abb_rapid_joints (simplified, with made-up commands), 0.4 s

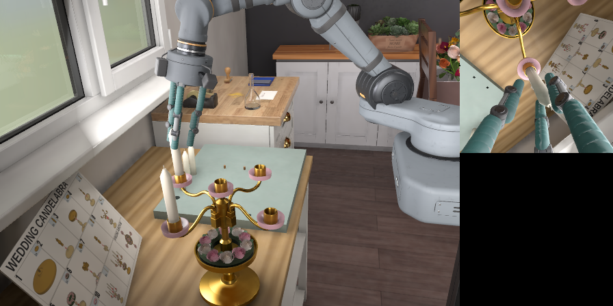R joints 35 -56 33 67 -17 78 -6, 640 112 363, 20 16 -97, -8 98 15, 40. Torso joints 796. Camera 263 933 746, 27 -86 -43, -96 -27 -7
MoveAbsJ [35.0,-56.3,33.2,66.8,-16.8,77.8,-6.1], v10, fine, tool0;
g_MoveTo 40.4;
Set_torso [795.8];

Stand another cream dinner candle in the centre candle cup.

MoveAbsJ [29.9,-50.0,30.8,61.0,-20.7,88.3,-10.5], v150, fine, tool0;
